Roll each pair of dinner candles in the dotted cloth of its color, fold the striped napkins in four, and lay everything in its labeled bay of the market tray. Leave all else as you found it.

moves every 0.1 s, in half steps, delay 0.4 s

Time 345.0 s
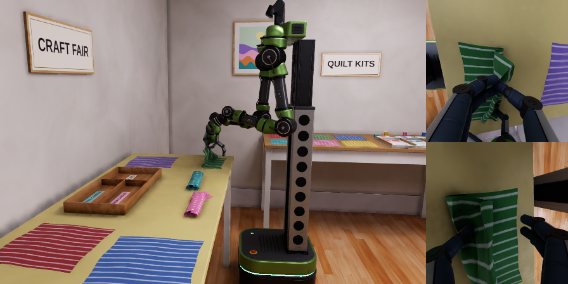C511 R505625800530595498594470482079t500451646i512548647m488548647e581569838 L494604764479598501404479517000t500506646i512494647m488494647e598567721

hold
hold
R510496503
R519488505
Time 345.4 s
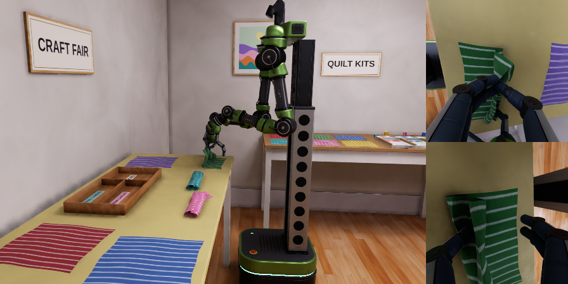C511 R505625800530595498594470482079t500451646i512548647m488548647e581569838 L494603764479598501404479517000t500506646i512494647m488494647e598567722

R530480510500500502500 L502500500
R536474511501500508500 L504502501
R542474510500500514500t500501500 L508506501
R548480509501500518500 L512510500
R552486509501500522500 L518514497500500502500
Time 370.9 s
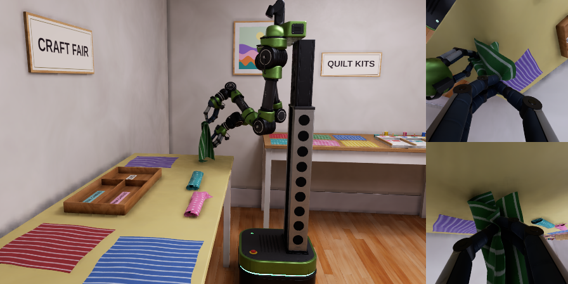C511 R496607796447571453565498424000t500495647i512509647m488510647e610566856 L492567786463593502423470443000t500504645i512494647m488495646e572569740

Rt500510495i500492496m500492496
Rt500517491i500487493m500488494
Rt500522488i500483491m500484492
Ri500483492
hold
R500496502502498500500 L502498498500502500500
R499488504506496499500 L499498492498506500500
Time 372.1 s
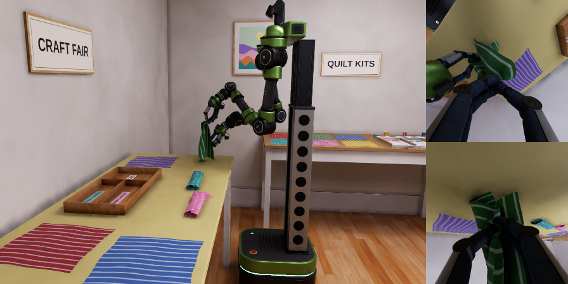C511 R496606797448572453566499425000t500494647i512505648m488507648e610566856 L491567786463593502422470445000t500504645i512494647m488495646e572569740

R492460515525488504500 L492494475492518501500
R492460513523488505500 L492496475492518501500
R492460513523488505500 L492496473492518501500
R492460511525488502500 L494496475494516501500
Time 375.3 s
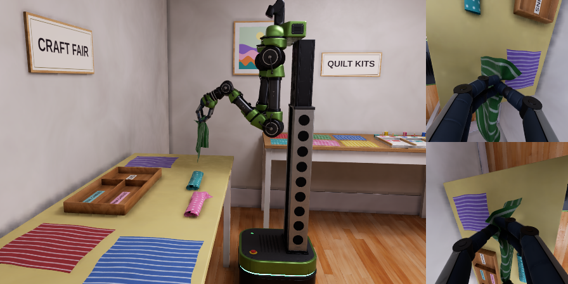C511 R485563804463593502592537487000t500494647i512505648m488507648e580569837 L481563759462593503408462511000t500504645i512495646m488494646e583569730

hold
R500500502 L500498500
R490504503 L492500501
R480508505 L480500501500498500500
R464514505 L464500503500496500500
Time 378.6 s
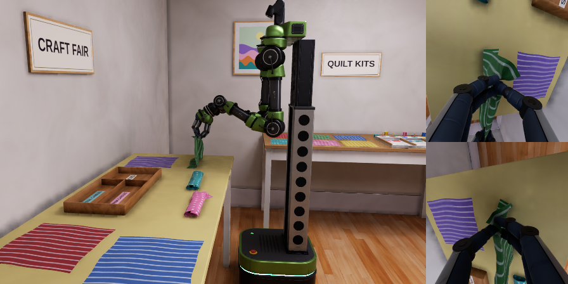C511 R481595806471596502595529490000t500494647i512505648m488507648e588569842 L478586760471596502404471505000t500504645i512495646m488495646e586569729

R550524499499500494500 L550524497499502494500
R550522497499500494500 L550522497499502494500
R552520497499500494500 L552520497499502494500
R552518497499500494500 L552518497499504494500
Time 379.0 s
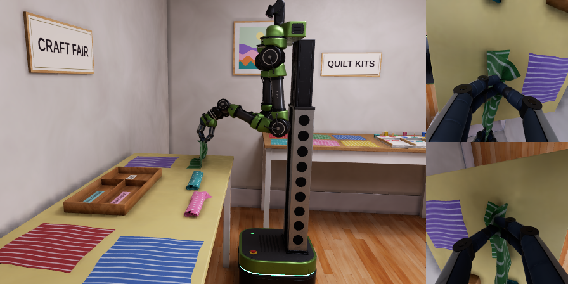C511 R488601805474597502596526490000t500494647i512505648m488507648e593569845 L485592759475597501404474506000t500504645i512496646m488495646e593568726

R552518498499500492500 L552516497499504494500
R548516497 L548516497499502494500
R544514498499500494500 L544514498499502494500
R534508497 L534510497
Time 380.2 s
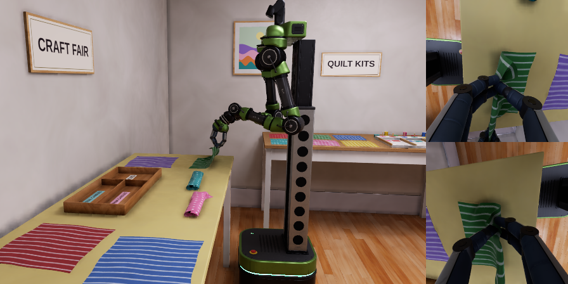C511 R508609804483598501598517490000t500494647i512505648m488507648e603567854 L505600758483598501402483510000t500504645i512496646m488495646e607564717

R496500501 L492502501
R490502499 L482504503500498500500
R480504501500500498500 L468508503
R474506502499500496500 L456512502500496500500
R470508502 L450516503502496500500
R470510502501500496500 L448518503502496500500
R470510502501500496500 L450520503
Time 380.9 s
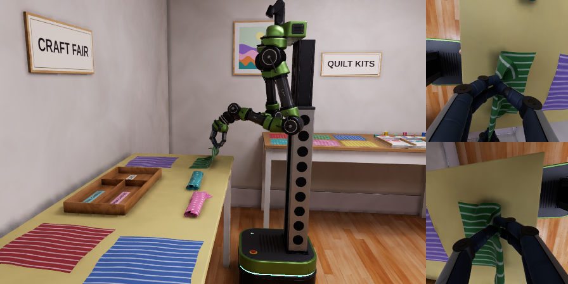C511 R507609804483599501598517490000t500494647i512505648m488507648e603567853 L504600758483598501402483510000t500504645i512496646m488495646e606564718

R470510502499500496500 L450522503500496500500
R472512502499500494500 L452526503500498498500
R472514502499500494500 L454528501499498496500
R472516502499500492500 L456530500499498496500
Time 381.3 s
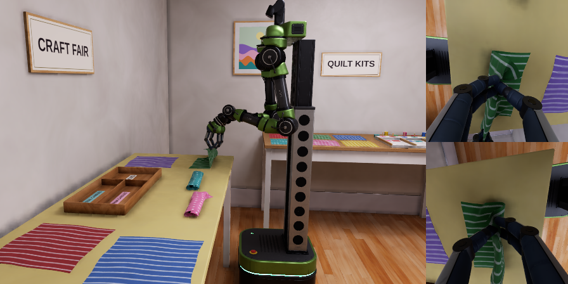C511 R502610804485599501598515490000t500494647i512505648m488507648e599568850 L495603758483599501402483507000t500504645i512496646m488495646e600567722

R474518504499500492500 L458532500
R476518503499500492500 L460536502500498498500
R478520503501500494500 L462538501499498496500
R478522501501500492500 L464540501
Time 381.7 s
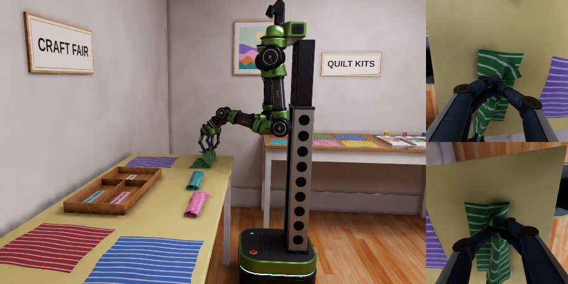C511 R497613805489599500599511490000t500494647i512505648m488507648e594569845 L486608759485599501401485506000t500504645i512496646m488495646e590569727

R478522501499500492500 L465540499499498496500
R482522503499500492500 L469538498
R486520502499500494500 L474534500500498498500
R490514503 L482526499500498498500
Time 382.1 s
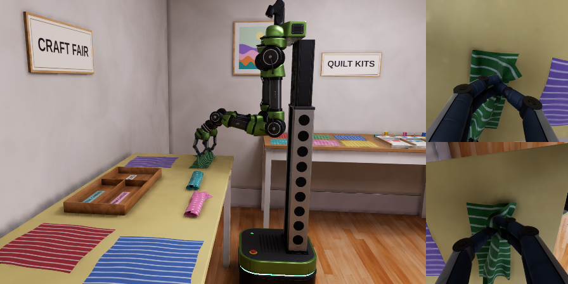C511 R493616805494600500599506490000t500494647i512505648m488507648e590569843 L479614759487599501401487505000t500504645i512496646m488495646e585569729

R494508503500500498500 L488516498
R498504502500500498500
L498502498
L500500498
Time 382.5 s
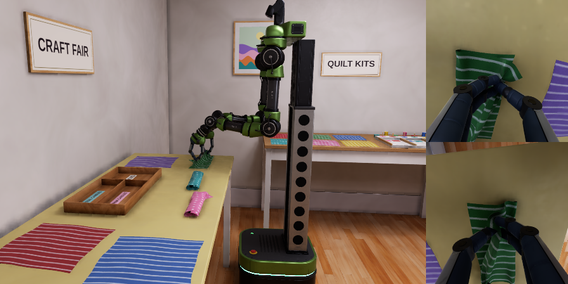C511 R489620805498600500599502490000t500494647i512505648m488507648e585569841 L473621759489599501401489504000t500504645i512496646m488494646e579569731

R505500503
hold
hold
R508500503 L506498499
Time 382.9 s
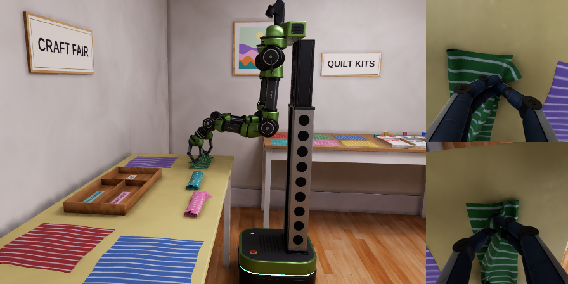C511 R488621805500600499599500490000t500494647i512505648m488507648e584569840 L472623759490599501401490503000t500504645i512496646m488494646e577569732

R514502502 L510500499500500498500
R522504501 L516500498
R529504502 L520502499499500496500
R530504500 L522502499
R528504500 L520502499499500496500
R522504501 L516502498
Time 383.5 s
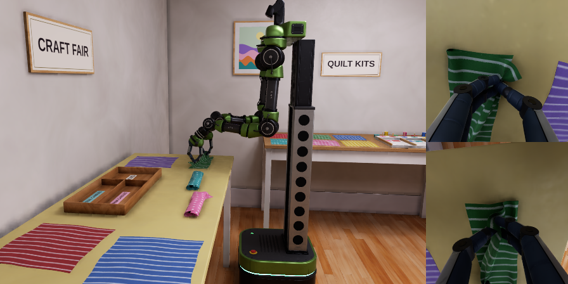C511 R488622805500600499599500490000t500494647i512505648m488507648e584569840 L472623759490600501401490503000t500504645i512496646m488494646e577569732

R516502502 L510500499
L506500499
hold
hold
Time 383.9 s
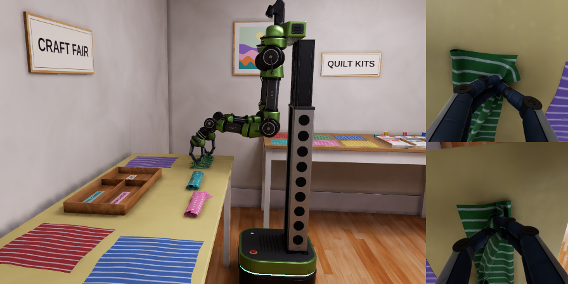C511 R492622804500600499599500490000t500494647i512505648m488507648e587569842 L475624759492600501400492503000t500504645i512496646m488494646e579569731

hold
R505490503e500490500 L502488498e500490500
R505472503e500474500 L502472498e500474500
R503454504e500458500 L502452498e498458500
R503440504e500450500 L502440498e498450500
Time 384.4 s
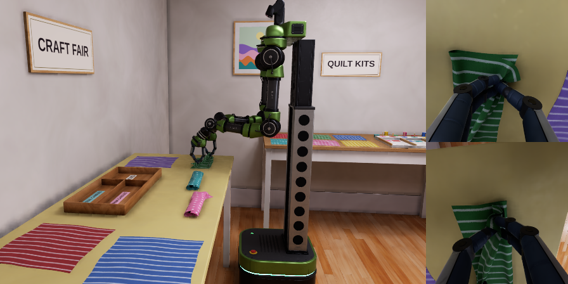C511 R494623804500600499599500490000t500494647i512505648m488507648e589569842 L476624760493600501400493503000t500504645i512496646m488494646e580569731

R504436501e500448500 L502436498e498448500
R504442501e500448500 L502440498e498448500
R504456501e500448500 L502454498e498448500
R503474504e500462500 L502474500e500462500
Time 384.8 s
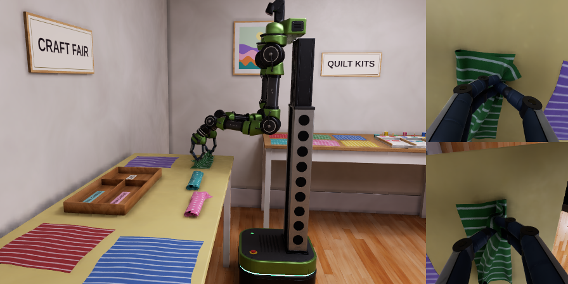C511 R494618804500600499599500490000t500494647i512505648m488507648e589566842 L476619759493600501400493503000t500504645i512496646m488494646e580566731

hold
hold
hold
hold
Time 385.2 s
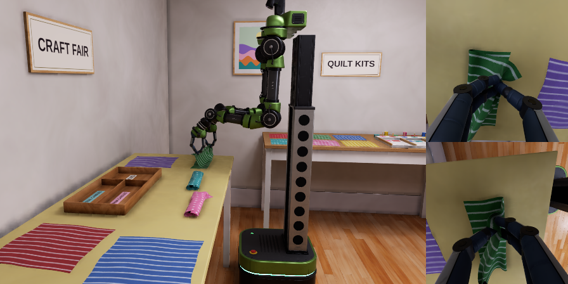C511 R494608804500600499599500490000t500494647i512505648m488507648e588555842 L476609759493600501400493503000t500504645i512496646m488494646e580555731

R508490503 L508486497
R510482503 L516472496500500498500
R516468502 L524456497
R520460501 L530444496497502496500
R522454501502500500500 L536436497497502496500
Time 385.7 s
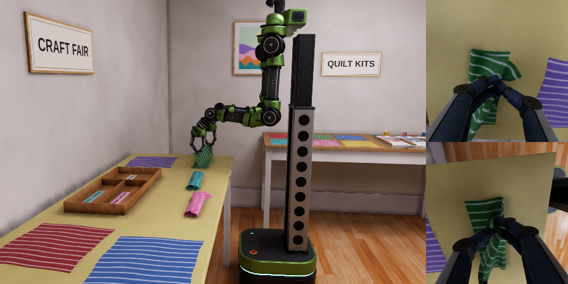C511 R494608804500600499599500490000t500494647i512505648m488507648e588554842 L476609760493600501400493503000t500504645i512496646m488494646e580554731

R524452501 L538432497499502494500
R524452501 L538432497499502494500
R526452500 L540434496499502494500
R528454500 L542436496499502494500
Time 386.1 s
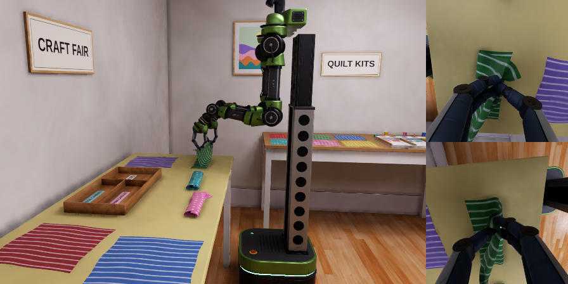C511 R496603804500600499599500490000t500494647i512505648m488507648e590554843 L480602759494600500400494504000t500504645i512496646m488494646e582554731

R530456500 L546436495499502494500
R532458499 L548438497
R532458499 L552442497
R534460497 L556448496
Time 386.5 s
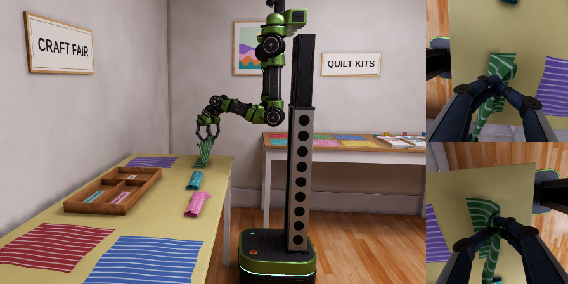C511 R500595804500600500599500490000t500494647i512505648m488507648e591554844 L486591759497600500400497505000t500504645i512496646m488495646e584554730

R536462497 L558450496
R540464498 L560454497
R540466498 L562456497500502498500
R542468498 L562458497
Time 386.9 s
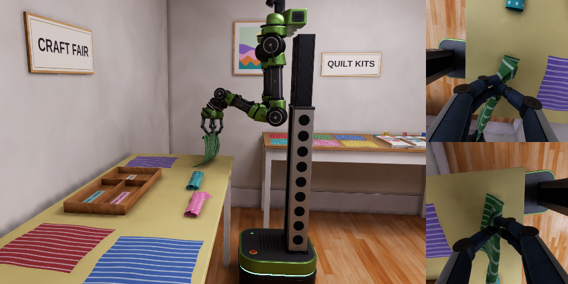C511 R506586804500600500599500490000t500494647i512505648m488507648e594554846 L495580758499600500400499506000t500504645i512496646m488495646e589554728

R542468498 L562458495
R540472498 L558462496
R534474497 L552468497
R526482498 L540476498
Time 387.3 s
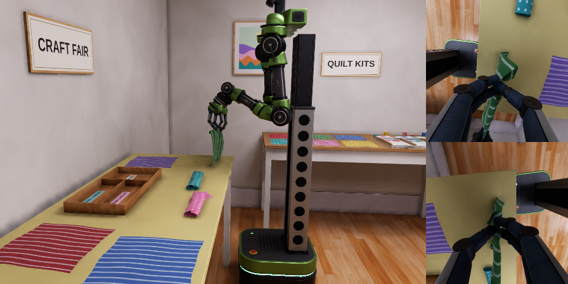C511 R512581804500600500599500490000t500494647i512505648m488507648e597554848 L506572757500600500400500507000t500504645i512496646m488495646e595553724

R518488499 L526484498
L514492500
R504496499
hold
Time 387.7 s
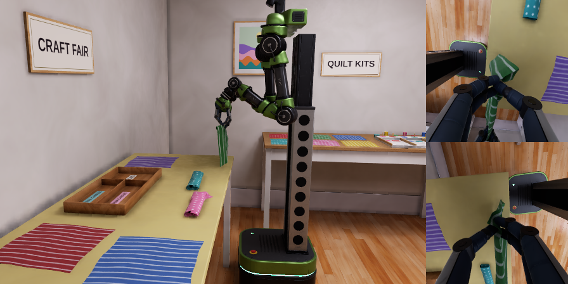C511 R518576803500600500599500490000t500494647i512505648m488507648e599553851 L515566757500600500400500507000t500504645i512496646m488495646e600551721

L502498500
hold
hold
hold
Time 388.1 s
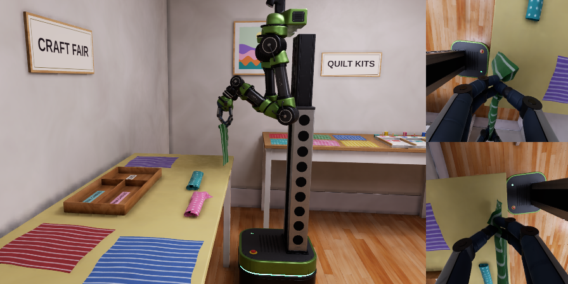C511 R519575803500600500599500490000t500494647i512505648m488507648e599553851 L516565757500600500400500507000t500504645i512496646m488495646e600551720

hold
hold
hold
hold
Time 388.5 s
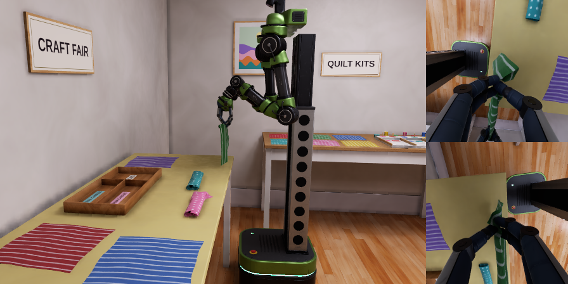C511 R519575803500600500599500490000t500494647i512505648m488507648e599553851 L516565757500600500400500507000t500504645i512496646m488495646e600551720

R494506501 L492506501
R486514502 L480516501
R474524502 L466528503
R464530503 L456536502
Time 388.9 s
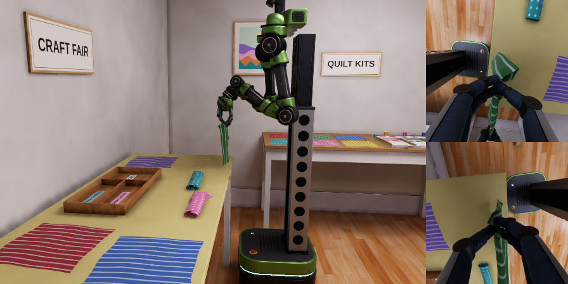C511 R519575803500600500599500490000t500494647i512505648m488507648e599553851 L516565757500600500400500507000t500504645i512496646m488495646e600551720

R458536504 L450542503
R456538504 L448546503
R458540504 L450548503
R460540504 L450548503500498502500
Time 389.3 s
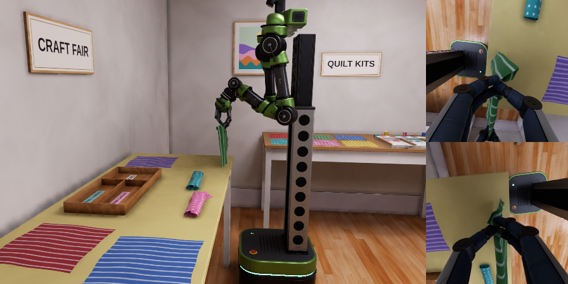C511 R516578803500600500599500490000t500494647i512505648m488507648e598553850 L512568757500600500400500507000t500504645i512496646m488495646e599552721

R462540503 L454548503
R462540501 L454550503
R462542503 L456552502
R462544503 L456554502
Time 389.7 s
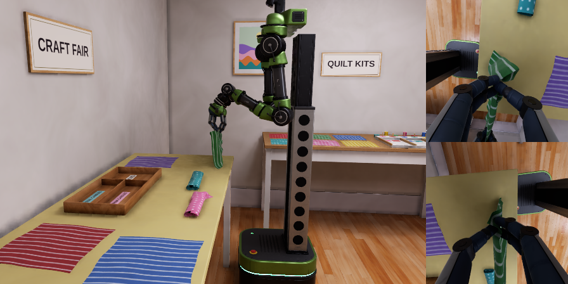C511 R509585804500600500599500490000t500494647i512505648m488507648e596554847 L503577757501600499400501507000t500504645i512496646m488495646e595553725

R462544503 L456552502
R464544503 L458552502
R464542503 L458552502500498500500
R464542503 L458554502
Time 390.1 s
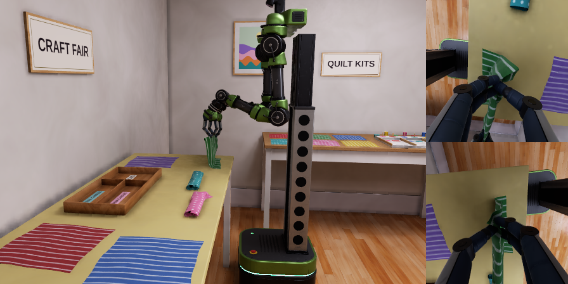C511 R502592804500600500599500490000t500494647i512505648m488507648e593554845 L495586758500600500400500506000t500504645i512496646m488495646e590554727

R464544503 L456554502
R464544503 L456552502
R464544503 L456552502
R464542501 L456550502
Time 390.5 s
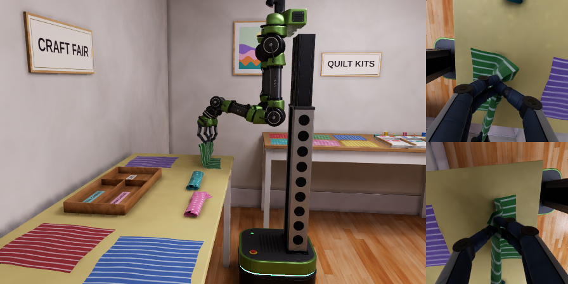C511 R495600805500600500599500490000t500494647i512505648m488507648e589554842 L487595758501600500400501505000t500504645i512496646m488495646e585554729

R462540503 L456550502500498502500
R460540504 L454550503
R460540504 L454550503
R460540504 L452548503
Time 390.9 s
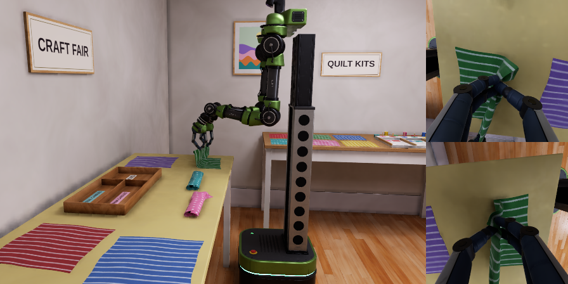C511 R488608805500600500599500490000t500494647i512505648m488507648e584554840 L479605759501600500400501505000t500504645i512496646m488495646e579554732

R460538504 L452548503
R460536504 L452546503500498502500
R462534503 L456544502
R466530503 L462538501
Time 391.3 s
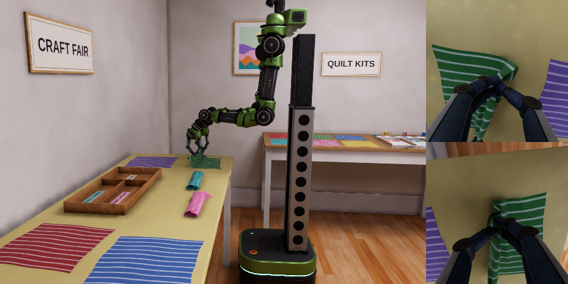C511 R481616806500600500599500490000t500494647i512505648m488507648e578554838 L470614759501600500400501504000t500504645i512496646m488495646e572554734

R476522501 L472528502
R484514502 L482518501
hold
L498502498
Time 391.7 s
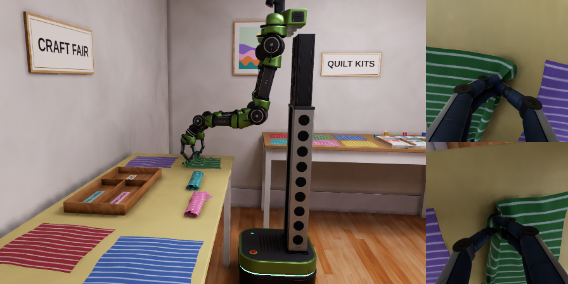C511 R474622806500600500599500490000t500494647i512505648m488507648e572553835 L462622760500600500400500503000t500504645i512496646m488495646e563553736

hold
hold
hold
R502504502 L502504500
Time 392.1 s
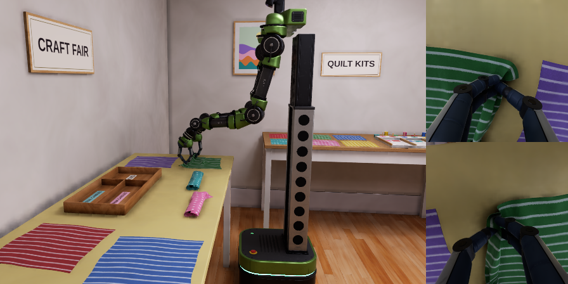C511 R470625806500600500599500490000t500494647i512505648m488507648e568552834 L458626760500600500400500503000t500504645i512496646m488495646e558552737

R502510502 L502508500
R502516502 L504512499
R504520501 L502514500
R504518501 L502512500
R502512502 L502508500
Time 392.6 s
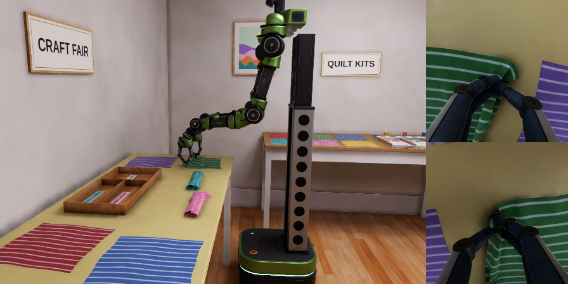C511 R470625806500600500599500490000t500494647i512505648m488507648e568552834 L458626760500600500400500503000t500504645i512496646m488495646e558552737

hold
R504506501
L502504500
hold
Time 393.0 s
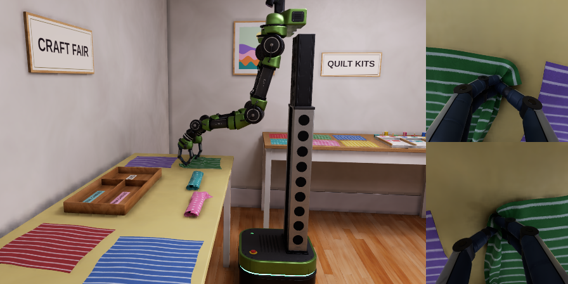C511 R470628806500600500599500490000t500494647i512505648m488507648e567552834 L458628760500600500400500503000t500504645i512496646m488495646e557552737

hold
R502506502t500520490i500485493m500485493
R500506500t500506496i500499498m500498498 L500502498t500494495i500503497m500503497
R498506500t500479501i500525501m500523501 Lt500513500i500486500m500487500
R496506501t500459500i500540500m500540500 Lt500523501i500475501m500479501
R496504501t500458499i500540500m500541499 L498500500t500528501i500474501m500475501
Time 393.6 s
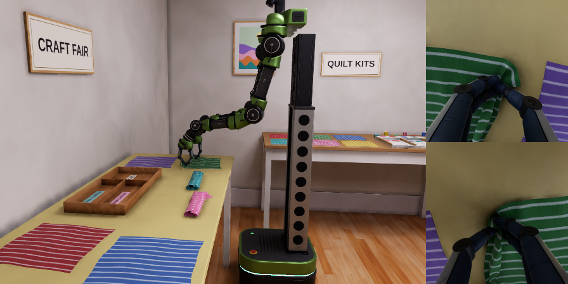C511 R470628806500600500599500490000t500494647i512505648m488507648e567552834 L458628760499600500400499503000t500504645i512496646m488495646e557552737

R500506502t500464496i500539496m500538496 Li500483501m500483501
R500506502i500531495m500528495 L498500502t500514500i500490500m500489500
R498504502t500494499i500524495m500513498 Lt500505500i500494500m500493500
R496500501t500501501i500515497m500498501 Lt500500501
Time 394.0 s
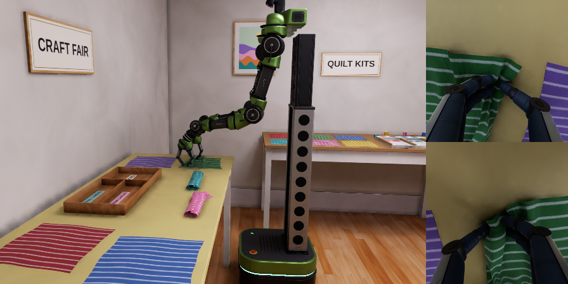C511 R469628806500600500599500490054t500463648i512533648m488535648e566552834 L458629760500600500400500503028t500523645i512477647m488478647e557552738

Rt500503501i500498501m500492502 L500500500t500497500m500496500
R498498500t500503501i500489503m500492502 Lm500498500
R496498501i500487503m500493501 L498500500m500499500
Rt500501500i500490502m500494501 Li500501500m500501500
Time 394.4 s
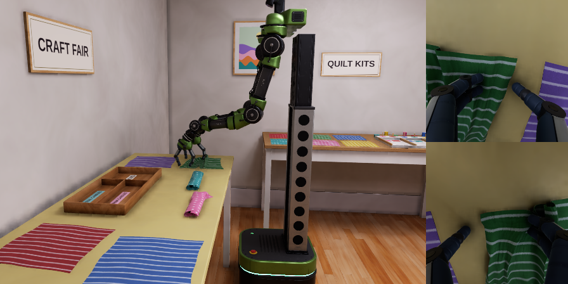C511 R469629807500600500599500490098t500446644i512562643m488559644e565551833 L457629760500600500400500503050t500535645i512468647m488468646e556551738

R494500501m500494501 L498500500
Ri500496501 L498500500i500502500m500502500
R496500501i500496501 Li500502500m500502500
R496500501 Li500503500m500503500
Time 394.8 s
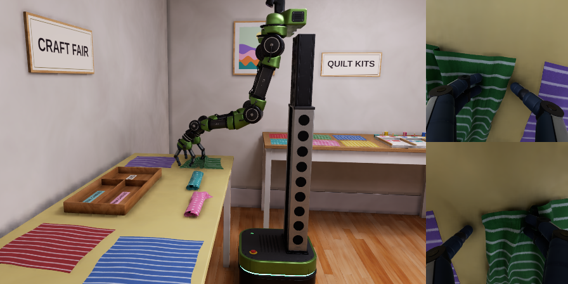C511 R468629807500600500599500490087t500449646i512554646m488552646e564551833 L457629760500600500400500503049t500532645i512466646m488466646e556551738

R494502501 L500500500
R494502501 Li500503500m500503500
R496502501m500499500
R496502501i500497500 Li500502500
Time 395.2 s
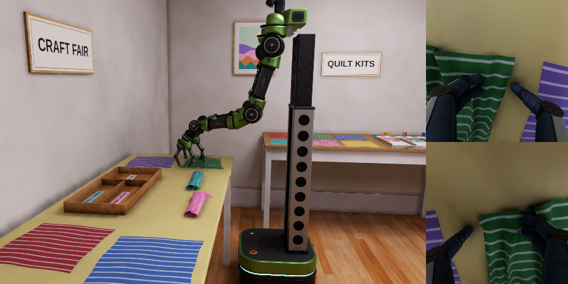C511 R467629807500600500599500490084t500449645i512551646m488549647e563551833 L457629760500600500400500503048t500532645i512467646m488467646e555551738

R496502501m500499500
R496502501m500501500
R496502503i500497501
R496502503
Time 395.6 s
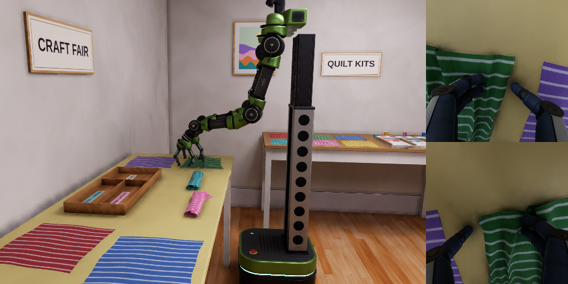C511 R466629807501600500599499490083t500449645i512551647m488548647e562551833 L457629760500600500400500503045t500532645i512469646m488469646e555551738

R496502501
R496502501
R496502501
R496502501 Lm500501500
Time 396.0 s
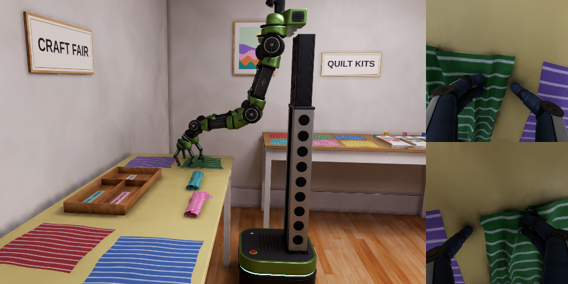C511 R465629807501600500599499490084t500449645i512550647m488550647e561550832 L457629760500600500400500503045t500532645i512470646m488470646e555551738

R496502501 Lm500501501
Ri500495500
Li500500501m500500501
Li500499500
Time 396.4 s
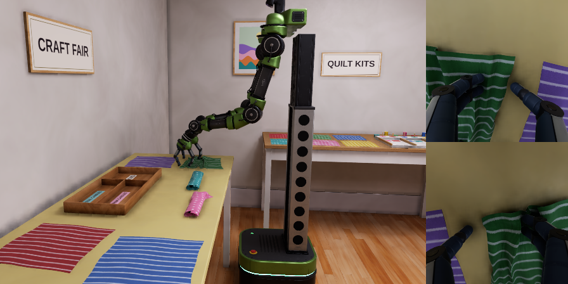C511 R464629807501600500599499490084t500449645i512551647m488550647e560550832 L457629760500600500400500503045t500532645i512470646m488470646e555551738

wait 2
Rm500501500
Rt500502500i500495501m500499500 Lt500501500i500498500m500498500
R502496500t500511500i500489500m500490500 L502496500t500502500m500497500
R504488499t500512500i500487500m500488500 L502488500i500498500m500496500
